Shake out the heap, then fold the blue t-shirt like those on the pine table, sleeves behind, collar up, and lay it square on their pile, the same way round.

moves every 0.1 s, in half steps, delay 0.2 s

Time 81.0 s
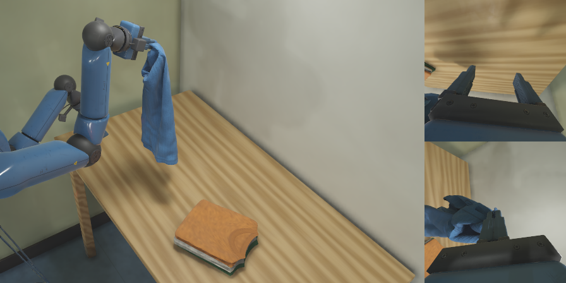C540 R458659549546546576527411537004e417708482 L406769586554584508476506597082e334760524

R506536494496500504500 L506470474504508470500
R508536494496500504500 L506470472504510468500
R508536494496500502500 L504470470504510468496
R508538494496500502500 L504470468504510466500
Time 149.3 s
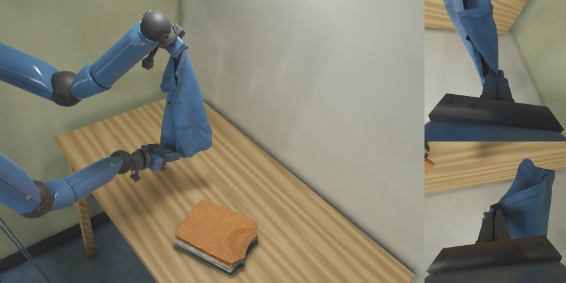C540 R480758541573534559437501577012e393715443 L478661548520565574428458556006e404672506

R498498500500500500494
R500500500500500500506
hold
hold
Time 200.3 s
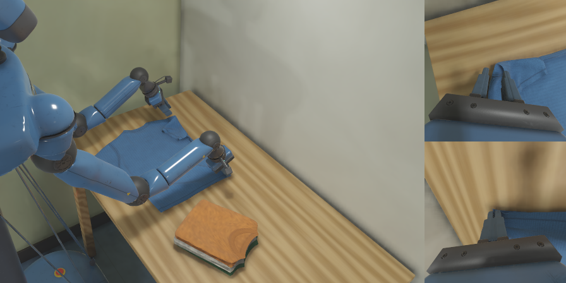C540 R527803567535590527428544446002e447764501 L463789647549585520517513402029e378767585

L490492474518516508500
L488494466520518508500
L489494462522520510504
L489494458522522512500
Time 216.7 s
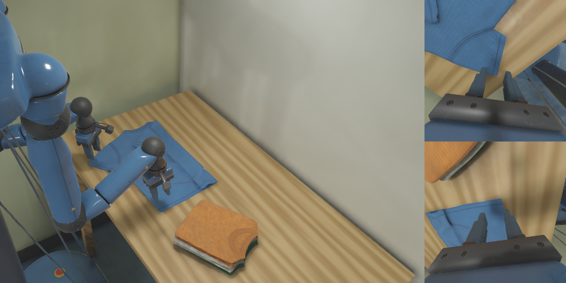C540 R466789520509599506421511440038e405756465 L397789571506599509468510406038e320754545

hold
hold
hold
hold
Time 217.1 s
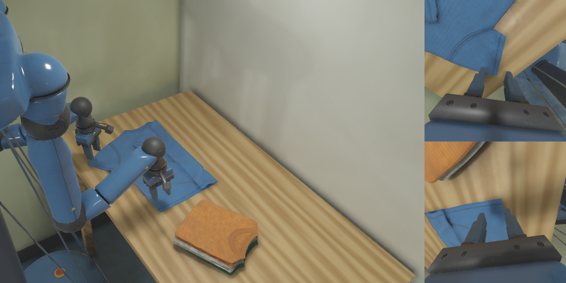C540 R466789520508599507421511440041e405756465 L397789571506599509468510406041e320754545

R498508500498500502500 L500508500498500502500
R498518498496500504497 L500518502496500504497
R498524498496500506500 L500524504494500504500
R496528498496500508500 L498528504494500504500
R496530498494500506500 L498532504494500504500
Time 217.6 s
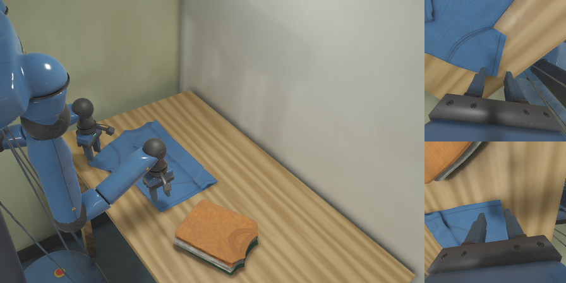C540 R466793520505600504420507440041e406756466 L397793571504600506468507406041e321754545

R496530496494500506500 L500532502494500504500
R498528498 L500526502494500504500
R498524498498500504500 L500522502
R498518498 L500518500
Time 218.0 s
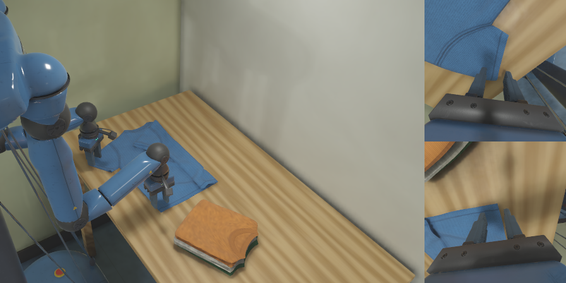C540 R465800519501600501420501440038e406756467 L397800572501600501468501405038e322755544

R500514500 L498514500
R500512500500500500497 L498512500
R500512500 L500512500
R500510500 L500510500
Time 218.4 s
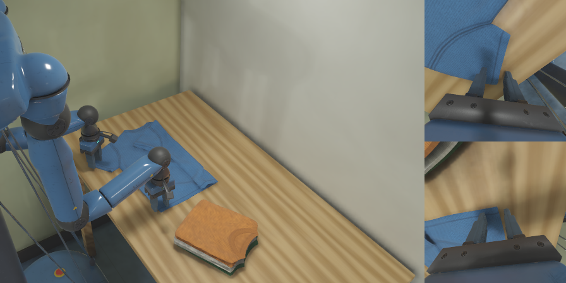C540 R465803519500600500420500440038e406756467 L397803572501600501468501405038e322755544

R500508500 L500508500
R500506500 L500506500
L500504500
R498502500
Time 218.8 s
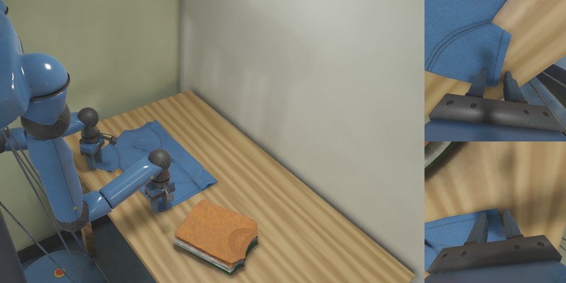C540 R465805519500600500420500440034e406756466 L397805572501600501468501405038e322755544

hold
hold
R500502500500500500495 L500500502498500502494
R502502500500500500489 L500500502498500502488
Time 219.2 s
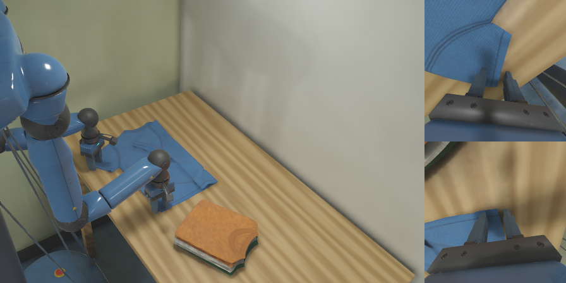C540 R465805519500600500420500440035e406756466 L397805572501600501468501405038e322755544

L502500504500500500500
R502502502500500500490 L502500504500500500481
L502500504
R502500500500500502493 L502500504500500500475
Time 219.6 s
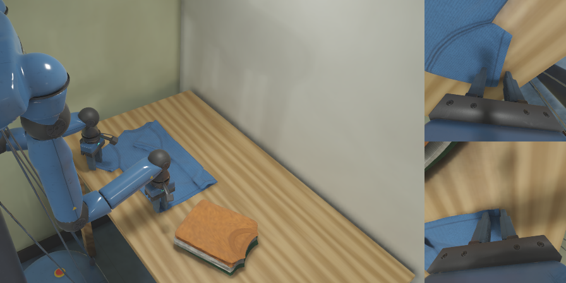C540 R466805519500600500420500440018e406756466 L397805573500600500467500405037e323755544

R502500502 L502500504
R502502502500500500496 L502500504500500500491
L502500504500500500495
R500500500500500500495
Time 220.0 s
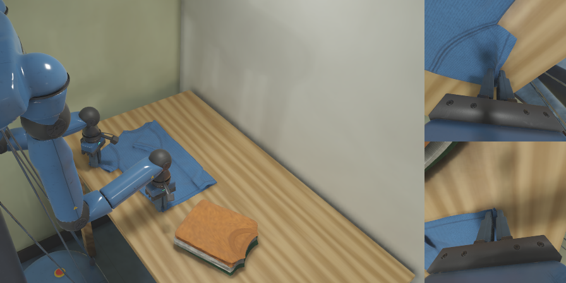C540 R466805520500600500420500440006e407756467 L397805573500600500468500405009e323755544

R502500500 L500500502500500500495
R502500502 L502500504
hold
hold
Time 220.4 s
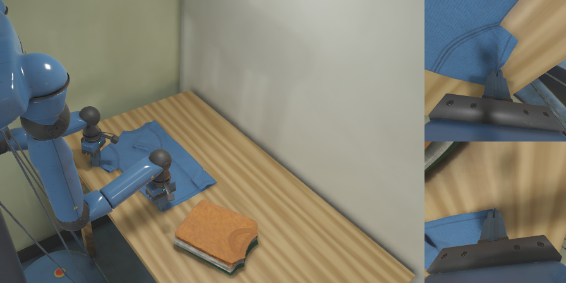C540 R466805520500600500420500440002e407756467 L397805574500600500468500405002e324755544

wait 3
R502498500 L500492502502502498500
R502494500500500498500 L502484502506504494500
R502488502502500498500 L506476504508506492500
R502486502502500498500 L508470506510506492500
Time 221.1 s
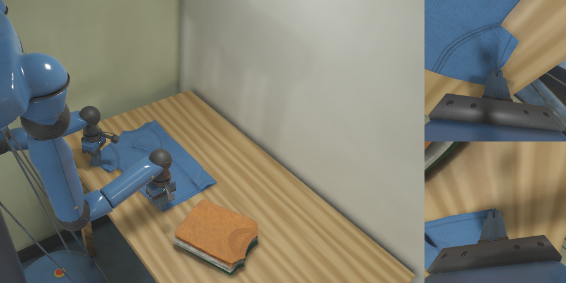C540 R466805520500600500420500440002e407756467 L398804575501600501467502406002e323755544

R502484502502500496500 L510466508512508492500
R502484502502500496500 L512466508514508490500
R502484502502500496500 L512468508512508490500
R504484502 L512470510512508490500
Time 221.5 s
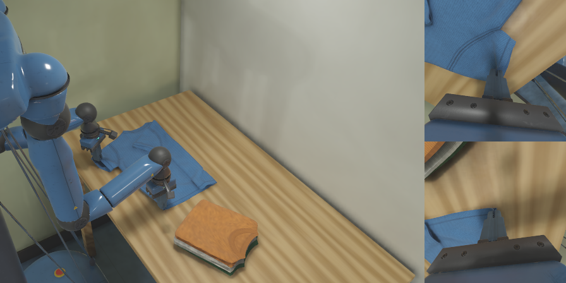C540 R467802520503600502420503440002e406756467 L400797576508599510462512408002e321754544

R504484502502500498500 L514474512508510492500
R506484504 L516476512506512496500
R506484504 L520474514504514498500
R508484506 L524474516504514498500
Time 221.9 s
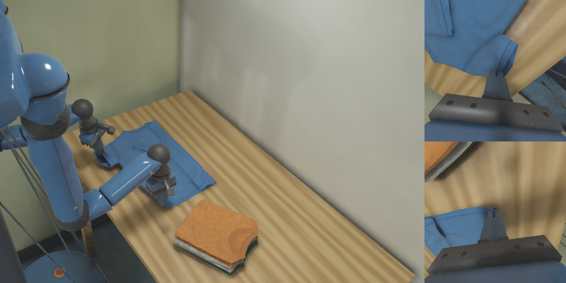C540 R468798521505600503420506440002e407756467 L402791578515598516456521412002e321754544

R512484508 L526474518504514498500
R512484508 L526476518506514498500
R510486508 L528480520506514498500
R512486508502500498500 L530484522504514498500
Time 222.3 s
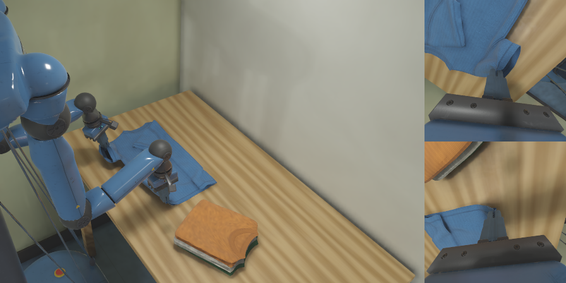C540 R470795523505600503420506440002e410756469 L408785582518597517448525418002e327756546

R512488508 L530488522504514498500
R512492510 L530492522504516498500
R514494510 L530496522504516500500
R514494510 L530496522502518502500
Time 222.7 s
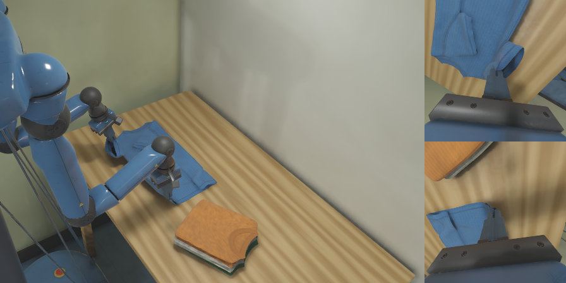C540 R472792524505600504420507440002e412756472 L414782587522596519439528426002e334756548

R514496508498500502500 L532498522502520504500
R514496510 L532500522502520504500
R514496510498500502500 L532500522502518504500
R514496510498500504500 L534498524502520504500
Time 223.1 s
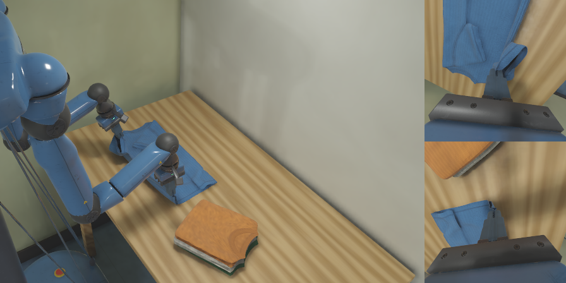C540 R475791527504600503420505440002e416755475 L421782592522596517429528436002e342756552

R516496510498500504500 L534498524502520504500
R514498510498500504500 L534500524502520504500
R514498512498500502500 L534500524502520504500
R514498510496500504500 L532500524502518504500
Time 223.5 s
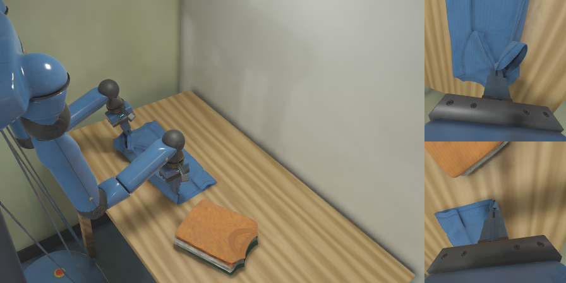C540 R479790529502600502420502440002e420754478 L428782598521597515419526447002e351755556

R514500510496500504500 L530502524500518506500
R512502510498500504500 L532504522498518508500
R512504510496500506500 L534506522498516508500
R514506508496500506500 L532510524498516508500
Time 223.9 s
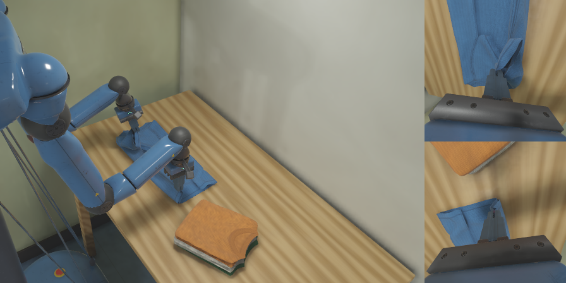C540 R482790532499600499420499440002e424752482 L435782603519597512411522460002e360753562

R514508508496500506500 L532514524498518508500
R512508510494500506500 L532516522500518508500
R512510510494500508500 L530518520500516506500
R512510508496500508500 L526518520498514506500
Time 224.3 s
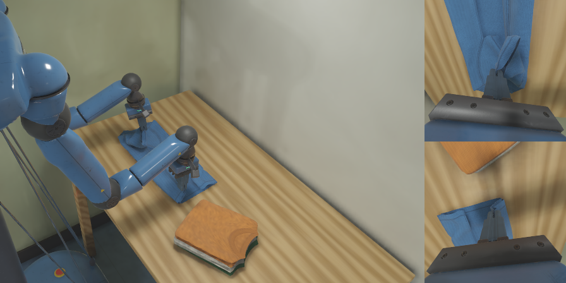C540 R485792534494600496420493440002e429750486 L443785609514599508405516471002e369750567

R510510506496500506500 L524518518498512506500
R508510506494500506500 L522516516498510506500
R508510506494500508500 L518516514498510506500
R506510506496500508500 L516516512498508506500
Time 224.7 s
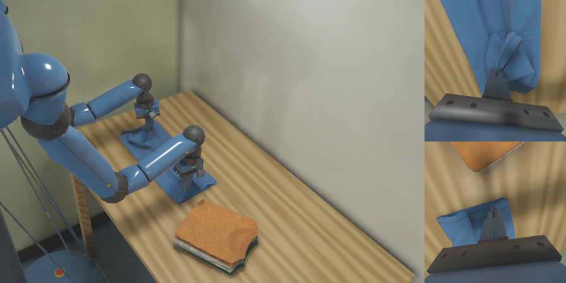C540 R487795535489599492421486440002e434747490 L449790613510599506402510481002e376746571

R506512504496500508500 L516518510498508506500
R508514504494500508500 L514520510498508506500
R508514504494500506500 L514518510496506504500
R506514504494500506500 L512518510496506504500
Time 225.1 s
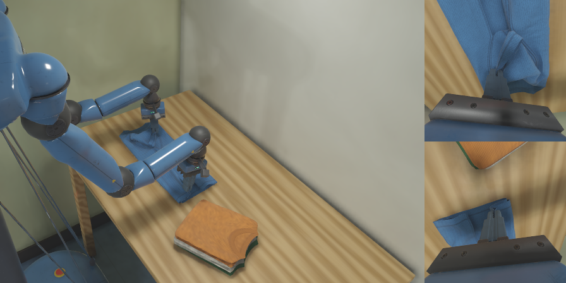C540 R488797537482598487422478441002e438744493 L452794616505600503401505488002e381742575

R504512504494500506500 L510518506498506504500
R502510502496500506500 L508514506500504504500
R502508502498500506500 L506512504498504504500
R502506500498500504500 L506508502
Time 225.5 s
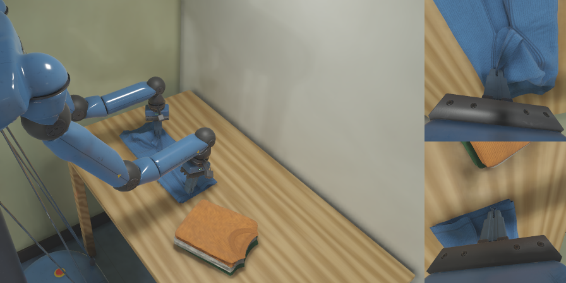C540 R490800538478596483423472442002e442742496 L455798618502600501400502492002e385739577

R502502500498500502500 L502504500
L500500500
hold
hold
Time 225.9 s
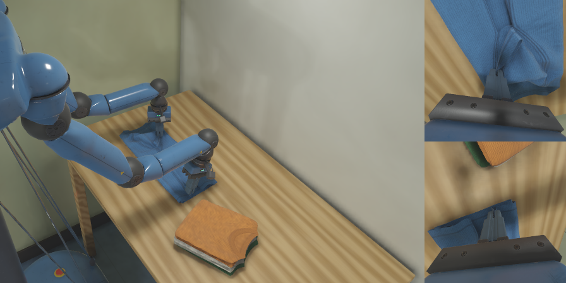C540 R490802538475595482424469443002e444740498 L456800618500600500400500493002e386738578

R500500500500500500510 L500500500500500500510
R502502502 L502500500
R504502504 L506500500
R506502504500500500515 L506498500500500500516
R506500504 L506498500
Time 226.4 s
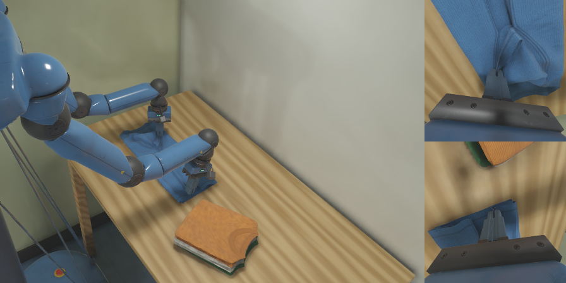C540 R491802538475595482424469443004e444740498 L456800618500600500400500493010e387737578

L506500500
R502496502 L506498502
R502494500502500498500 L506496502
R502490500504500494500 L508492504
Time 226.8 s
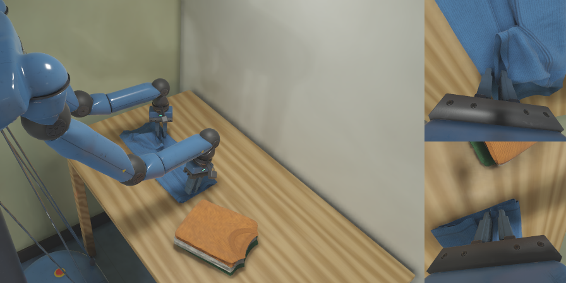C540 R492802539475595482424469443017e445739499 L458800619500600500400500493018e388736579

R500488500504500492500 L508488504
R502484502506500492500 L508486504
R502484502506500492500 L508488504
R502482502506500490500 L506488504
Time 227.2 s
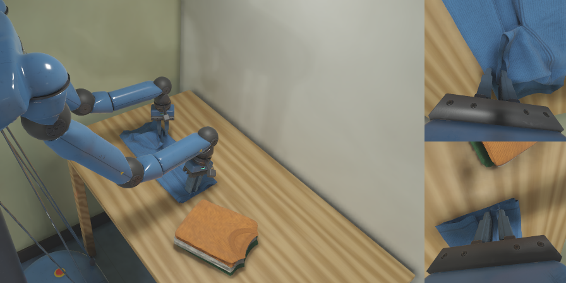C540 R492799539480597485423475442017e442741497 L459797619500600500400500493018e390735580

R502482502508500490503 L502486502
R500482500508504490500 L500484502
R498482498508508490504 L496484502502502498503
R494482494508510490500 L494482502504502496500
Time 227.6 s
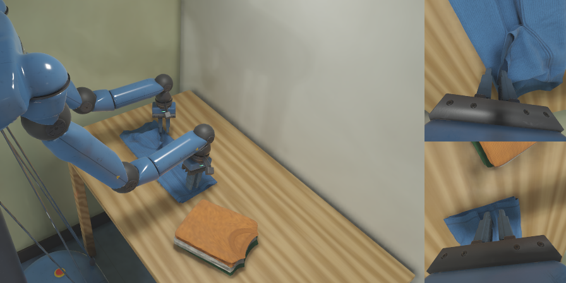C540 R493795540487599491420484442017e439744494 L460795620500600500400500493018e391734580

R492480488508510490500 L490482504504502496505
R490478486510512488500 L488482504504504494500
R488478484512514486504 L486480506506504492500
R486478480512514484500 L484478506508504492500
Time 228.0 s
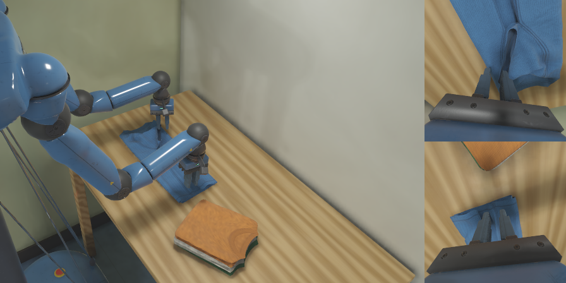C540 R491791538495600499415495448021e433748488 L459791621504600503400504495023e387737579

R486478480512514484500 L484476506508506492504
R484478480512514486500 L484478506508506492500
R484478478512514486504 L482480506508506490500
R486478478510512486500 L484480508508504490500
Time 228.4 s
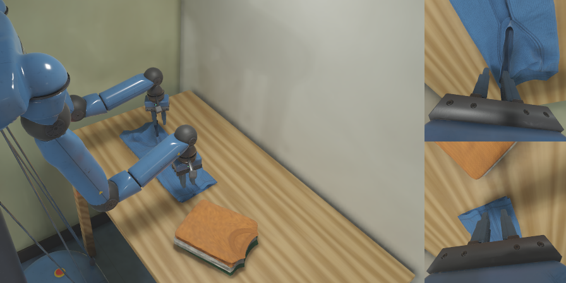C540 R488786533507599509410510458025e424753481 L455786622511599509401511500027e381741576

R486480480510512488500 L484482506508504492504
R486482480510512488500 L484482506506504492500
R488484482508510488503 L486484504506506492500
R488488484506508490500 L488486504506504494500
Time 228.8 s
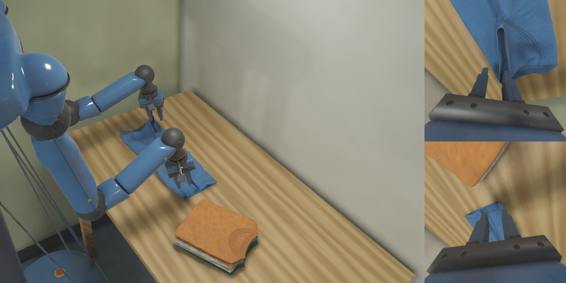C540 R485782528518597516408523468029e416755474 L451782624518597514402518504031e376745574

R490490488506506494500 L490490504504502496500
R496494494504504496500 L494496502502502498500
R500498498 L498498500
hold
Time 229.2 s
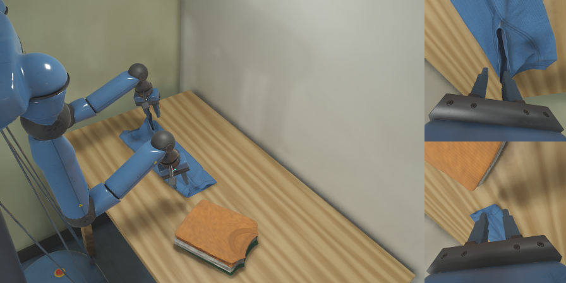C540 R483779526525595519408529474032e411756470 L449779624522596516403521507031e373747573

hold
hold
hold
hold
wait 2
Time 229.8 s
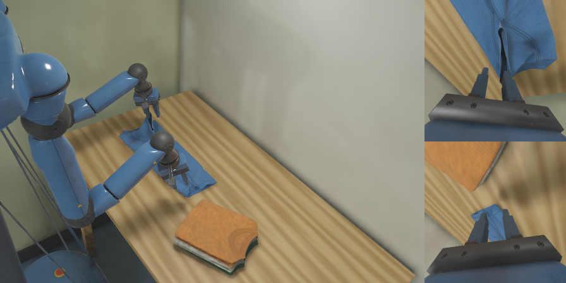C540 R483779526525595519408529474032e411756470 L449779624522596516402521507031e373747573

hold
L498500500500500500493
L494500500500500500485
L490502502
L490502502500500500478
L490502500
L492500500500500500481
